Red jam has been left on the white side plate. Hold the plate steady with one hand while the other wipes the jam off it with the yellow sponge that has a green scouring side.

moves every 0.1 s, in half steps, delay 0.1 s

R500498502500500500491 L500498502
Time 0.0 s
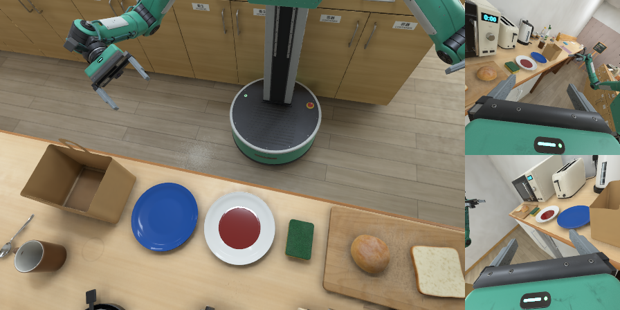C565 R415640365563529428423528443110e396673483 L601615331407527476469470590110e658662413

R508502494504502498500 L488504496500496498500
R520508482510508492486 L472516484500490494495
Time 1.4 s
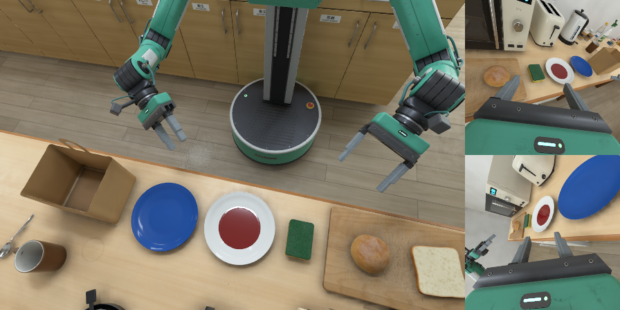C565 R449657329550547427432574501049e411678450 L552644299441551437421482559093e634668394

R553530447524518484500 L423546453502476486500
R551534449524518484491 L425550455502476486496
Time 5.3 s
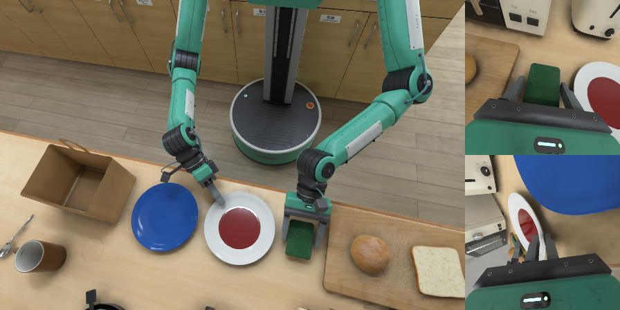C565 R473688300546561436464579550005e439678426 L527687271484562423402500521065e607658374

hold
hold
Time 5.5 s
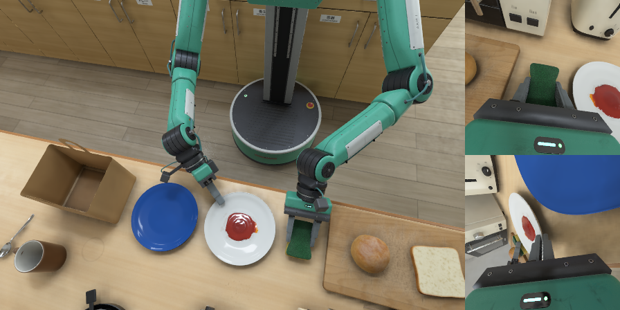C565 R473688300547561436464579549004e439678426 L527687271484562423402500521050e607658374

hold
hold
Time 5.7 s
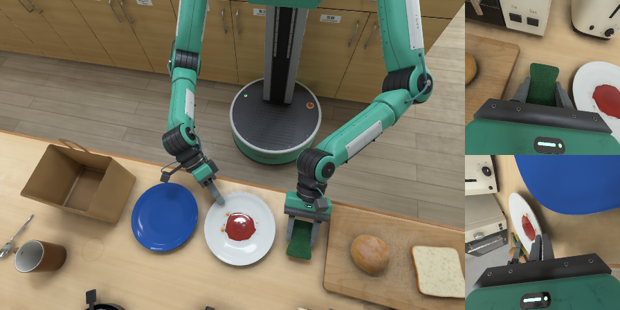C565 R473688300547561436464580549004e439678426 L527687271484562423402500521050e607658374

hold
hold
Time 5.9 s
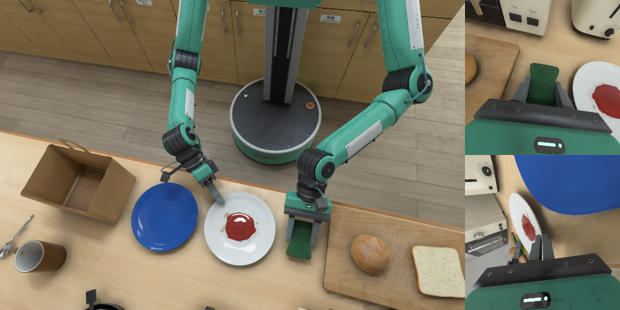C565 R473688300547560436465580549004e439678426 L527687271484562423402500521050e607658374

hold
hold
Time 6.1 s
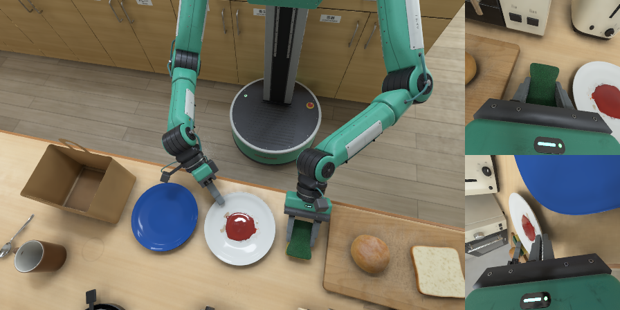C565 R473688300547560436465580549004e439678426 L527687271484562423402500521050e607658374

hold
L498476502
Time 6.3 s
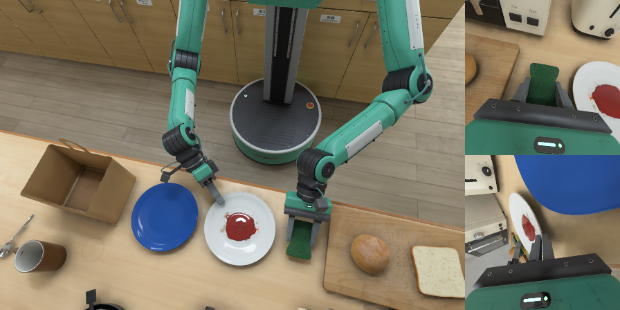C565 R473688300547560436465580549004e439678426 L527687271484562423402500521050e607658374

L492452502500502500500
L470434506500508500500
